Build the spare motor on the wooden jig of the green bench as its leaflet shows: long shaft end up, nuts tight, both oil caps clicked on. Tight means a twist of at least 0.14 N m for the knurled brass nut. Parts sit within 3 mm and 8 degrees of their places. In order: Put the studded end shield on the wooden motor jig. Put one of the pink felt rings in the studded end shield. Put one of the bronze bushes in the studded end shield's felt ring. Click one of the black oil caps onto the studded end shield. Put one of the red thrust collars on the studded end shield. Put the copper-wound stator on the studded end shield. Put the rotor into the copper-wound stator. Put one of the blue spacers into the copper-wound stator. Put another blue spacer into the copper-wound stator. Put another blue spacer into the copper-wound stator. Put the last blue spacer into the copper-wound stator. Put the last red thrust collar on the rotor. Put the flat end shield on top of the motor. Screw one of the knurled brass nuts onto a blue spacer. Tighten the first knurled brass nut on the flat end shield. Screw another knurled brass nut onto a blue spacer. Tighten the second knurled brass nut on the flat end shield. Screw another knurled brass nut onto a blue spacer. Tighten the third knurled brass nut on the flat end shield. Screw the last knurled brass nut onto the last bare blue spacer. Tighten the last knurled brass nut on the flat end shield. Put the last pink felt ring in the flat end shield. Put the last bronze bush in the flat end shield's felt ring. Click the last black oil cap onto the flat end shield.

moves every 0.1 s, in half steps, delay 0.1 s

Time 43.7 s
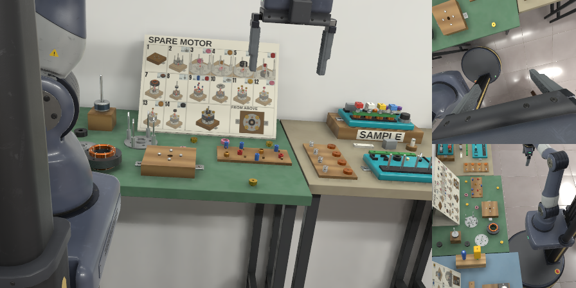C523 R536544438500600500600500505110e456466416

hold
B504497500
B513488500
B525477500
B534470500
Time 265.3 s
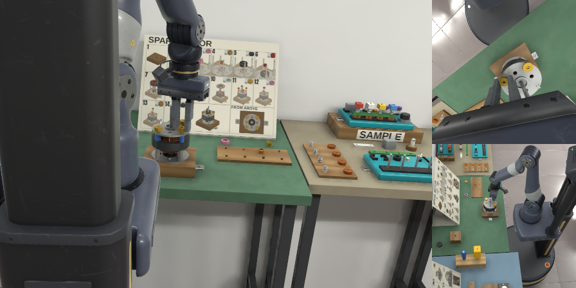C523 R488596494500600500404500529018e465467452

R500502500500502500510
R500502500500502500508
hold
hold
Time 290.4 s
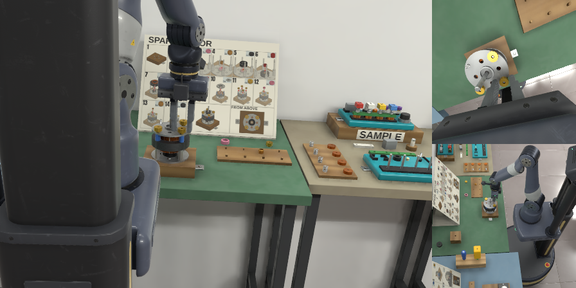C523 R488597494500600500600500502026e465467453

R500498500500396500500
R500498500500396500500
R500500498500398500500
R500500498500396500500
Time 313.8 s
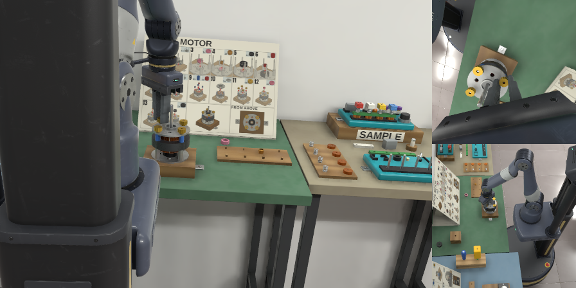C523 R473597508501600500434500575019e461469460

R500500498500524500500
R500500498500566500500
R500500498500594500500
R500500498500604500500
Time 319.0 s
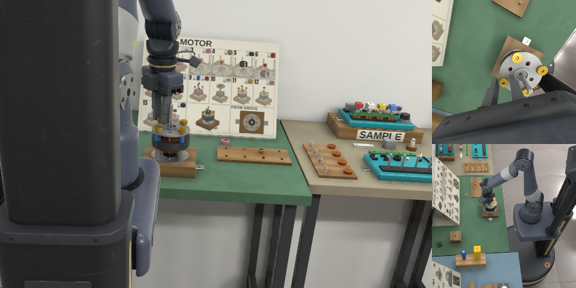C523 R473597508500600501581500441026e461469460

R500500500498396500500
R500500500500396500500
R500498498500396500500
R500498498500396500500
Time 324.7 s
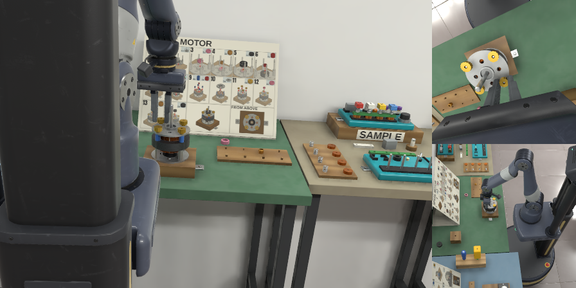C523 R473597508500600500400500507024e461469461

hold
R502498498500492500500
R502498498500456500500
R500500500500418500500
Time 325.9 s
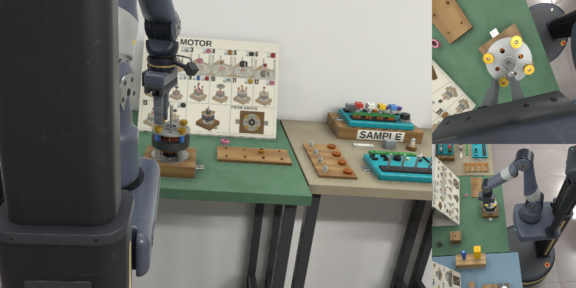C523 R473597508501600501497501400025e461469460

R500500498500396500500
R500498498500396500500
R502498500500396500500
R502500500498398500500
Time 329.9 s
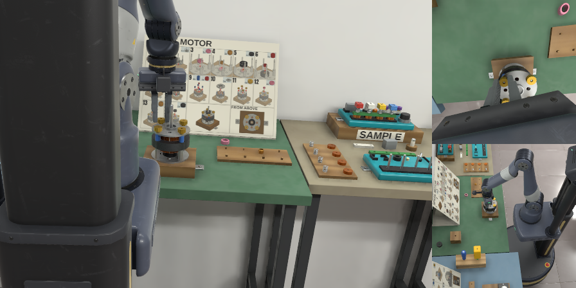C523 R473597509500600501600500501018e461469460

R500498498500604500500
R500498498500604500500
R500498498500606502500
R500498498500604502500
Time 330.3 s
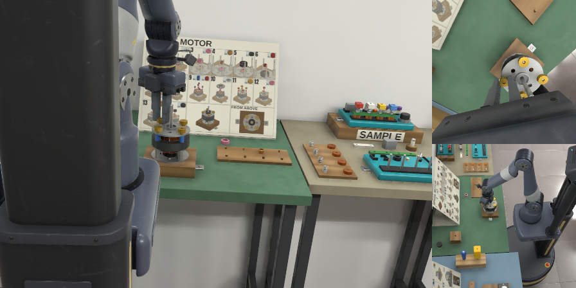C523 R473597509500600501572500430018e461469460

R500498498500604500500
R500498498500606500500
R500498498500606500500
R500498498500604500500
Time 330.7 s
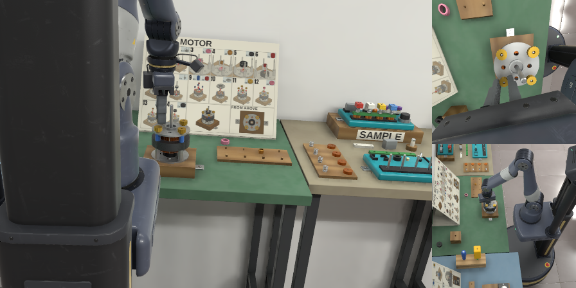C523 R473597508500600501501501400018e461469460

R500498498500604500500
R500498500500606500500
R500498500500604500500
R500498500500604500500
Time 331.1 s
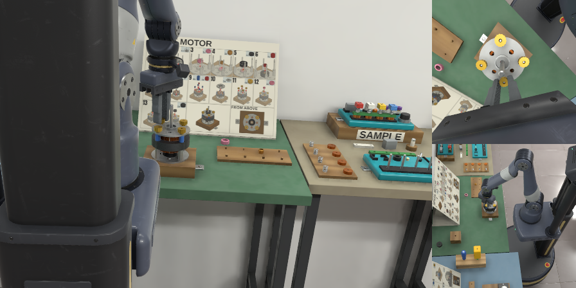C523 R473597508501600500430501429018e461469461

R500498500500604500500
R500498500500604500500
R500498500502596500500
R500498500502560500500
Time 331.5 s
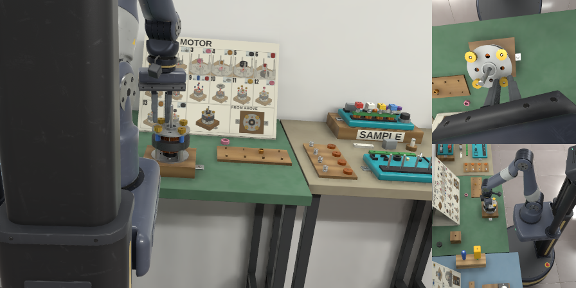C523 R473597508500600500400500496018e461469461

R500498500500522500500
hold
hold
R500498500500500500510
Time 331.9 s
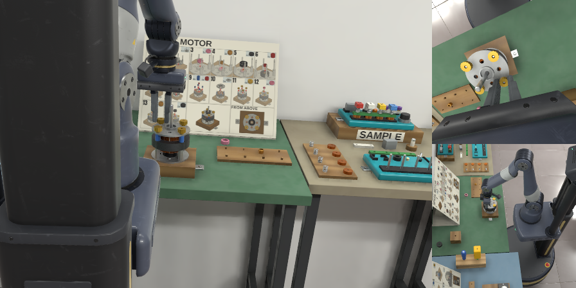C523 R473597508500600500400500506018e461469461

R500498500500500500508
hold
hold
R500500498500492500500
R500500498500456500500
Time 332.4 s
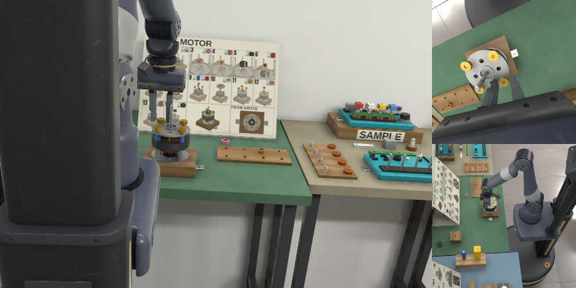C523 R473597509500600500400500505026e461469461

R502500498500418500500
R502500500500400500500
R500500500500396500500
R500500500500396500500
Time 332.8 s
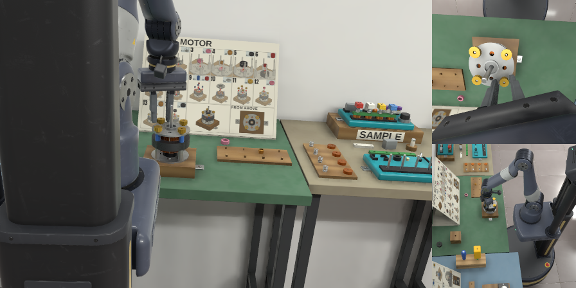C523 R473597509501600500415501448026e461469461

R500498498500396500500
R500498498500396500500
R500500498500396500500
R500500500500396500500
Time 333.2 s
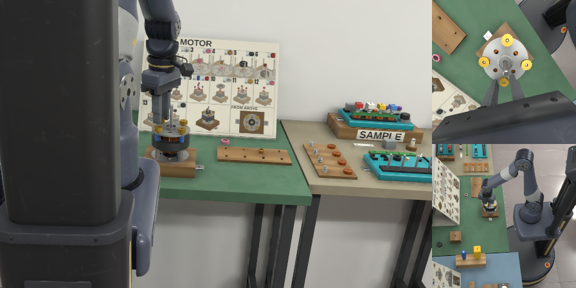C523 R473597508501600501477501403026e461469460

R500500500500396500500
R500498500500396500500
R500498498500396500500
R502500498500396500500
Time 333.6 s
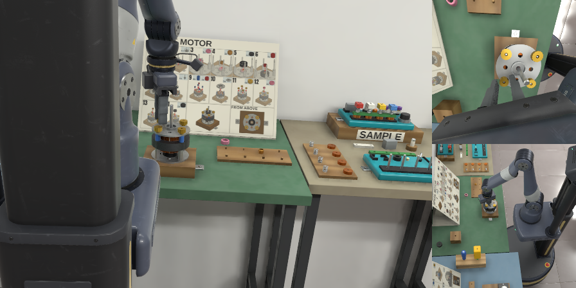C523 R473597508501600501553501415026e461469460

R502500500498398500500
R500500500498398500500
R500500500500396500500
R500500498500396500500
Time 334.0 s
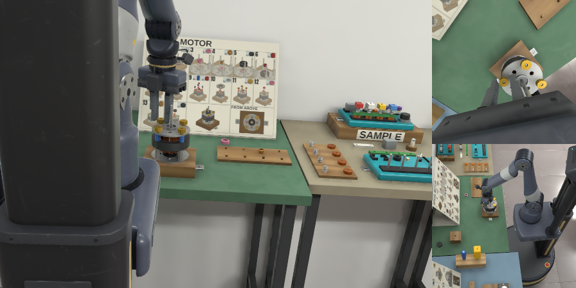C523 R473597509500600500594500467026e461469461

R500498498500396500500
R500498500500396500500
R500500500500396500500
R500500500500396500500
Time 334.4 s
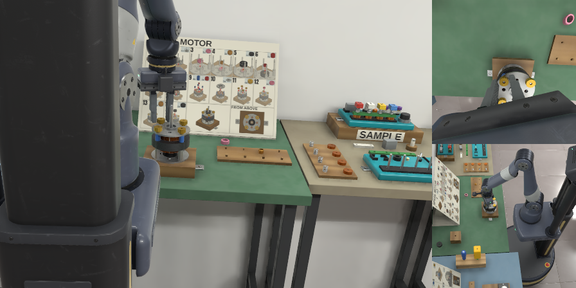C523 R473597508500600501585499552026e461469460

R500500498500394500500
R500498498500396500500
R500498500500396500500
R500500500500396500500
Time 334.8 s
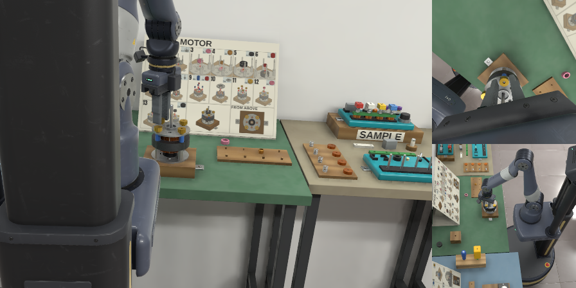C523 R473597508500600500533500595026e461469460

R500500498500396500500
R502500498500396500500
R502498500500404500500
R500500500500440500500
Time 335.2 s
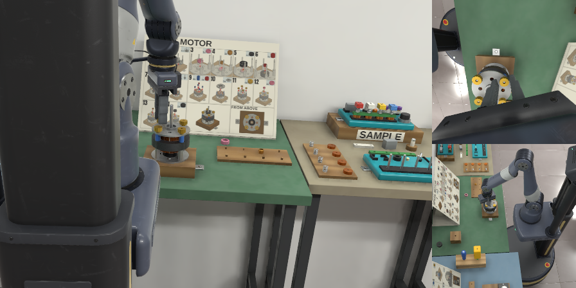C523 R473597508500600500448500585026e461469461

hold
hold
R500498500500500500500
R500498500500500500474
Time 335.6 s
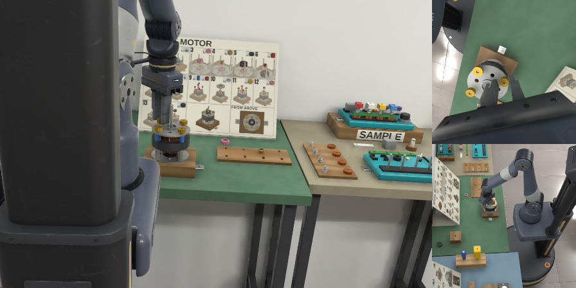C523 R473597508500600500434500575026e461469461

hold
hold
hold
R500500498502506500500
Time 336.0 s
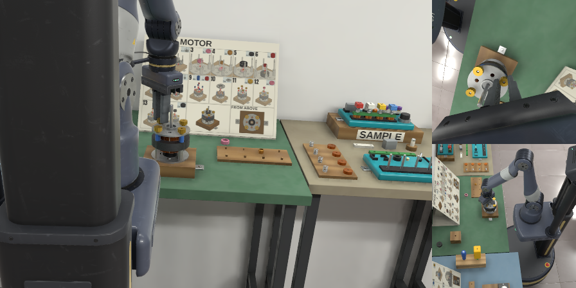C523 R473597508500600500434500575018e461469461

R500500498502544500500
R500500498500582500500
R500500498500600500500
R500500498500602500500
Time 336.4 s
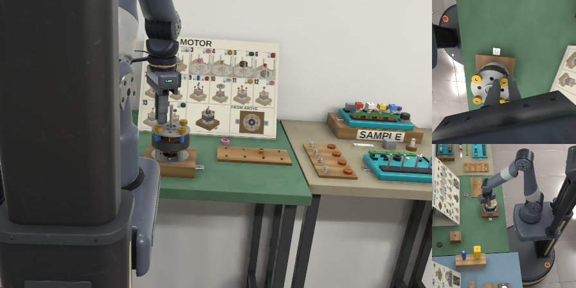C523 R473597508500600501479499598018e461469460

R500500498500604500500
R500500498500606502500
R500500498500604502500
R500500498500604500500
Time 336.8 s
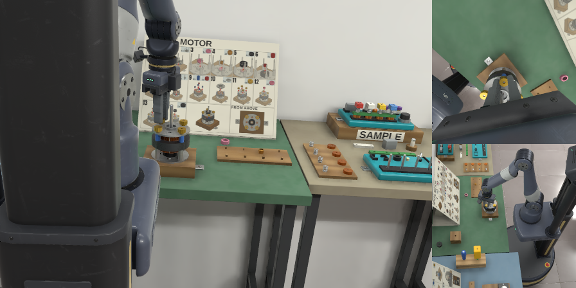C523 R473597509500600501554499584018e461469460

R500500498500604500500
R500500498500602500500
R500500498500604500500
R500500498500604502500
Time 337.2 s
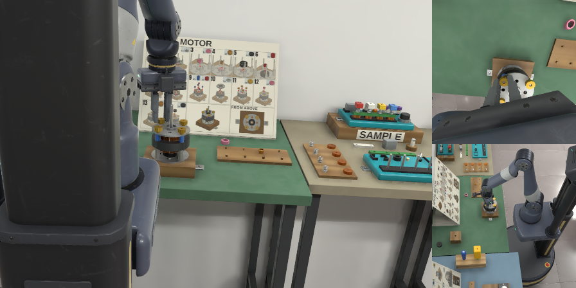C523 R473597509501600501598499522018e461469460

R500500498500604502500
R500500498500602500500
R500500498500604500500
R500500498500604502500
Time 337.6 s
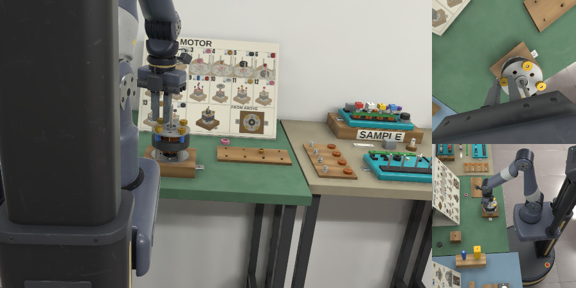C523 R473597509501600501585500447018e461469460

R500500498500604502500
R500500498500604500500
R500500498500606500500
R500500498500606500500
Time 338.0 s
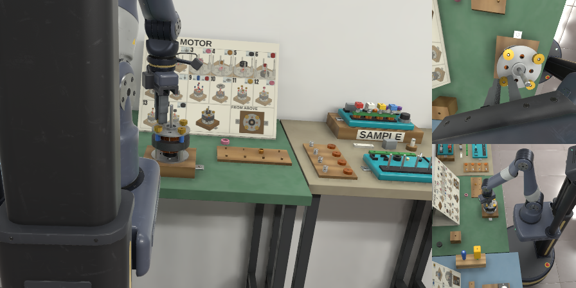C523 R473597508500600501522501403019e461469460

R502500500500604500500
R502500498500604500500
R500500498500604500500
R500500498500598500500
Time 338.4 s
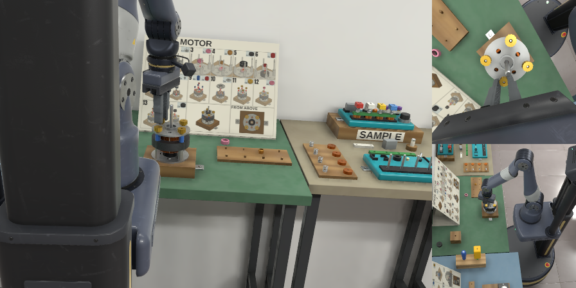C523 R473597508501600500448501414019e461469460

R500500498500564500500
hold
R500500500500504500500
hold
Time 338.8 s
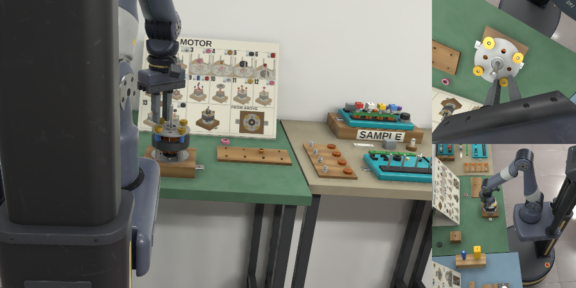C523 R473597508501600500427501432019e461469461

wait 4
R500500500500538500500
R500500500500576500500
R500500500500588500500
R500500498502582500500
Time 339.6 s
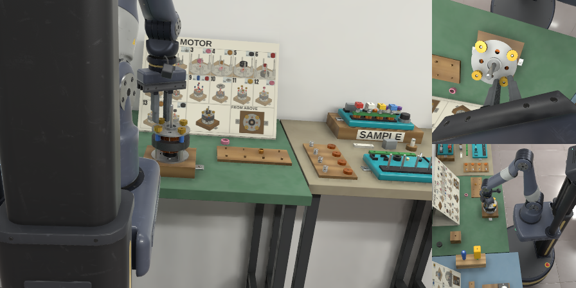C523 R473597509500600500408500462019e461469461

R500500498502554500500
hold
hold
hold
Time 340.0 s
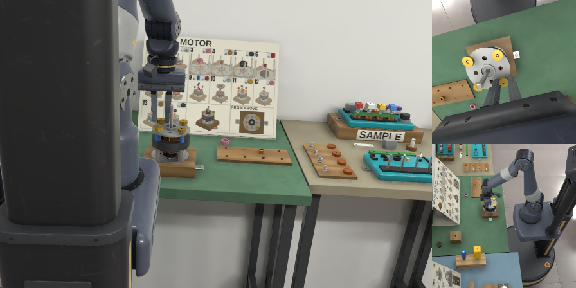C523 R473597508500600501400500492019e461469460

hold
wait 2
R500500500500502500510
R500500500500502500507
hold
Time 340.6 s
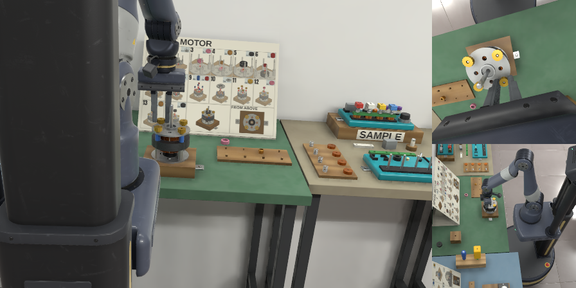C523 R473597508500600501400500493028e461469460

hold
hold
hold
hold
hold
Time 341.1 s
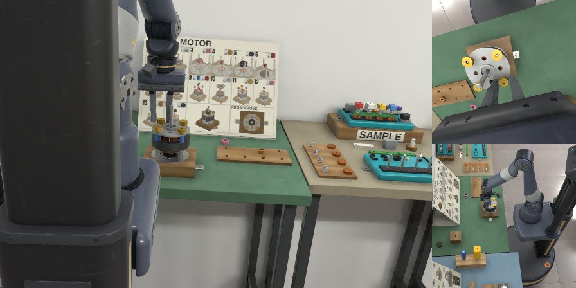C523 R473597508500600501400500493026e461469460

hold
R502480500500486500500
R506464503500470500500
R521460516500446500500
R539470532498422500511
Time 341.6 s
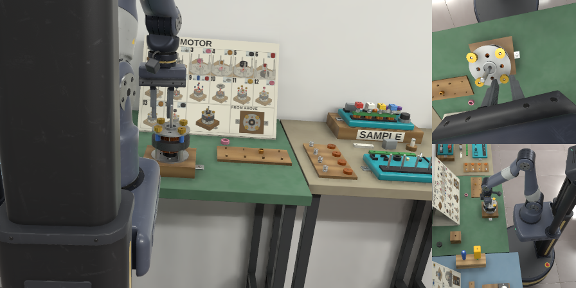C523 R474592509500600501403501477026e460468457

R549492542498412500500
R552512546500408500500
R552520546500408500500
R552522546500406500500
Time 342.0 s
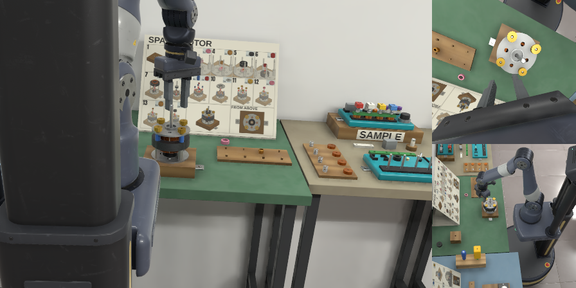C523 R485591518500600500437500422037e466471465

R552524546500408500500
R553524544502408500500
R554524547502406500500
R553524544502408498500
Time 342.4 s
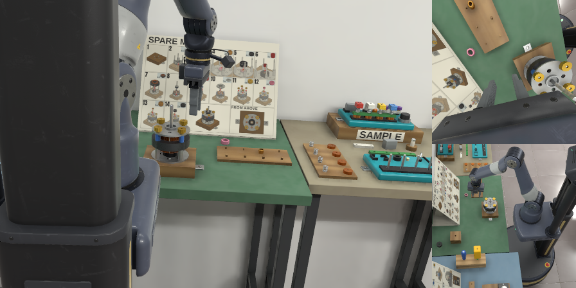C523 R497597528500600500502500400037e473478475

R553526544500408498500
R551528544500408498500
R547536543500406500500
R544542539500408500500
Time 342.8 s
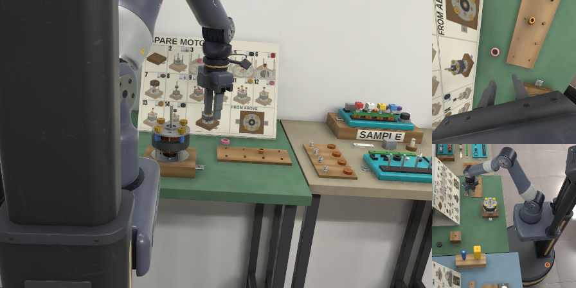C523 R508603538500600500566500425037e481487485

R539550532502408500500
R530554524502410500500
R519552516502424498500
R509540508500444498500
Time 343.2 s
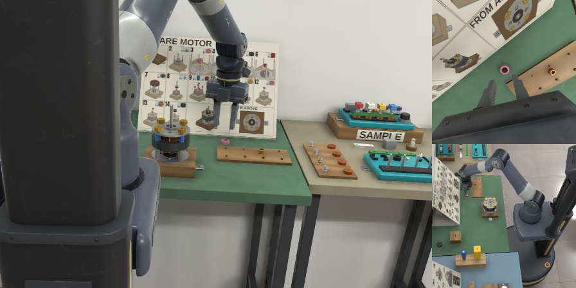C523 R516614545500600500598500483037e487496493

R502520500500470498500
hold
hold
hold
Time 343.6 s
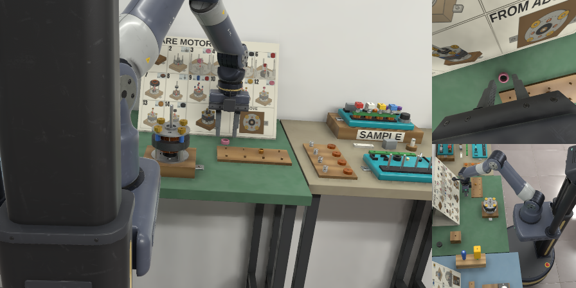C523 R517619545501600500600499502037e488498494

hold
hold
hold
R498498498
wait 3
R500510498
R498520498
R498522498
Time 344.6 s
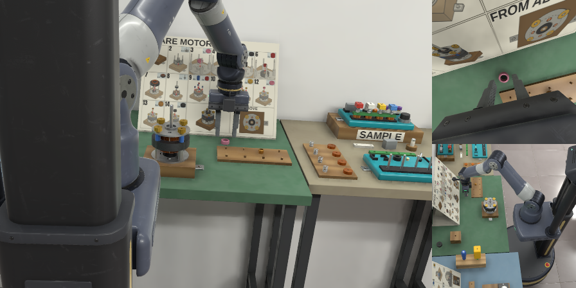C523 R517620545501600500600499501037e488499495

R498518500
R500508500
hold
R500498498500500500463
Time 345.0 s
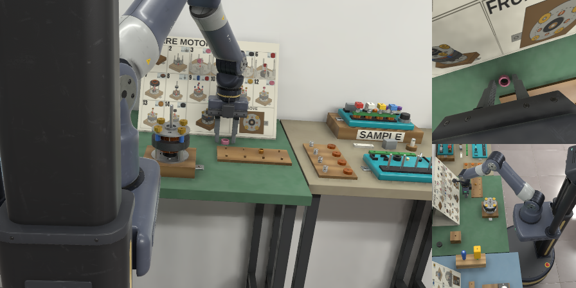C523 R516623545501600500600499501037e488501496

hold
hold
hold
hold
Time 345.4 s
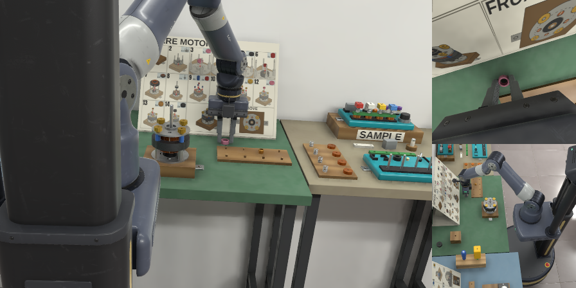C523 R517623545501600500600499501023e488501496

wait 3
R498482498
R495464493
R480448474
R466440455
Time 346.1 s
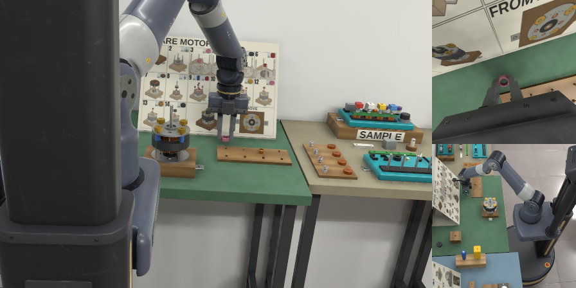C523 R516618544501600500600499501023e486495492

R456436443
R453436438
R451436438
R451440438
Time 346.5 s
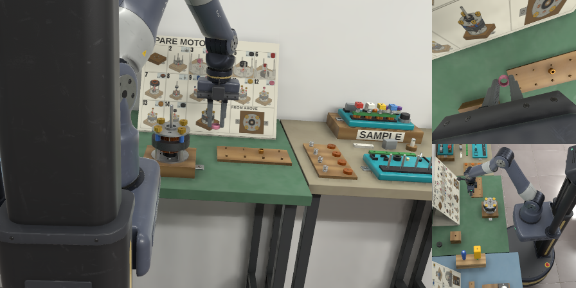C523 R507606534501600501600499501023e480484483

R451438436
R451438436
R451440438
R451440438
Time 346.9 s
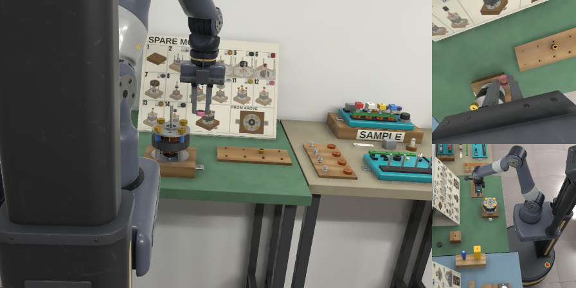C523 R495591519501600501600499501023e468470462

R453438438
R453442438
R459460446
R467480457
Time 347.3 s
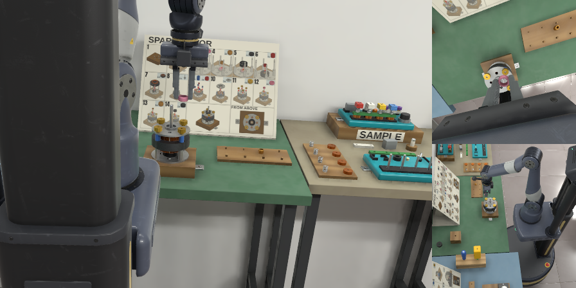C523 R484578506501600501600499501023e458465444

R480504476
R492520490
R498518498
hold
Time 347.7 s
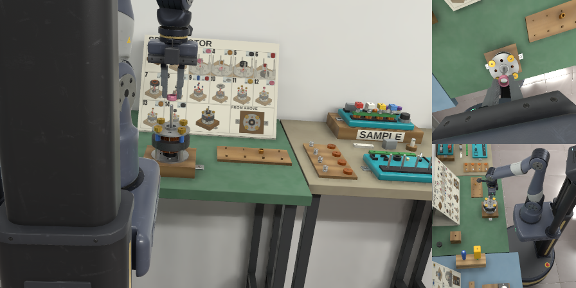C523 R480580501501600500600499501023e458464442

hold
R500500500
R500502500
R500514498
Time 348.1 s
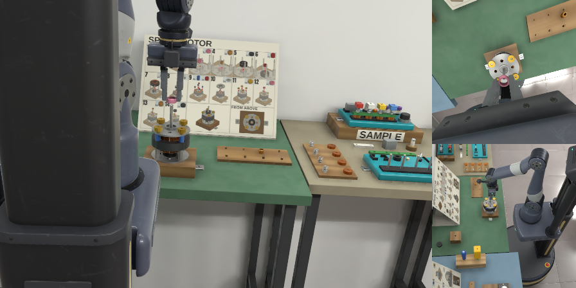C523 R480580501501600500600499501023e458464442

R500528498
R500544500
R500554500
R500548500
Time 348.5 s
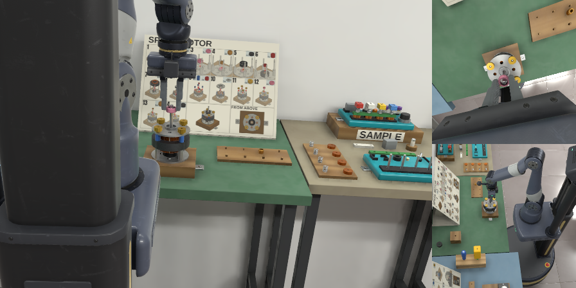C523 R480589501501600500600499501023e460466450

R500534498
R500516500
hold
hold
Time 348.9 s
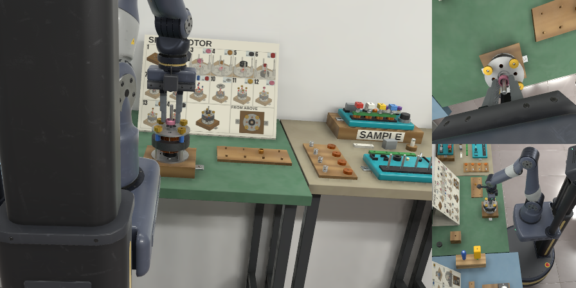C523 R480594501501600500600499501023e462467454

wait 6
R502502500
hold
hold
hold
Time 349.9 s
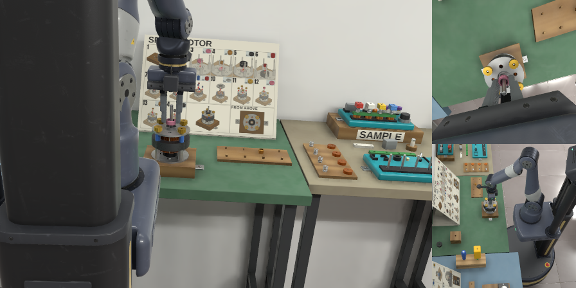C523 R480594501501600500600499501023e462467454

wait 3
R500504500
R502510500
R502514498
R500512498
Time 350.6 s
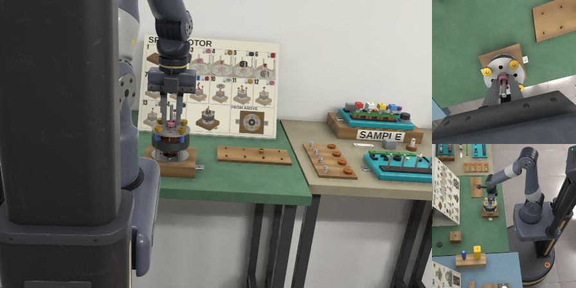C523 R481596501500600500600499501023e463468456

R500506500
hold
hold
hold
R500500498500500500510
